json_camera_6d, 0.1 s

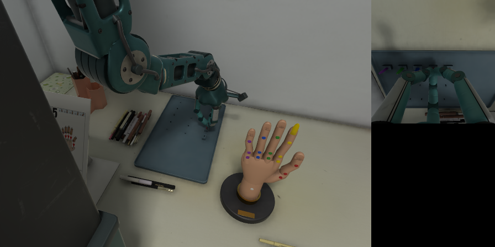R 76 -7 771, -3 74 67, -71 45 -54, 0, tips 0 -7 152, 8 4 152, -7 4 153. Base. Camera 553, 3 -74 -67
{"arm": {"position": [0.076, -0.007, 0.771], "rotation": [0.701, 0.493, -0.515, -0.712, 0.454, -0.536], "gripper": 0.000, "thumb": [0.000, -0.007, 0.152], "index": [0.008, 0.004, 0.152], "middle": [-0.007, 0.004, 0.153]}, "base": [0.000, 0.000, 0.000]}

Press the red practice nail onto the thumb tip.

{"arm": {"position": [0.076, -0.012, 0.766], "rotation": [0.701, 0.494, -0.514, -0.712, 0.454, -0.535], "gripper": 0.001, "thumb": [0.000, -0.001, 0.149], "index": [0.000, 0.001, 0.148], "middle": [0.002, -0.001, 0.147]}, "base": [0.000, 0.000, 0.000]}
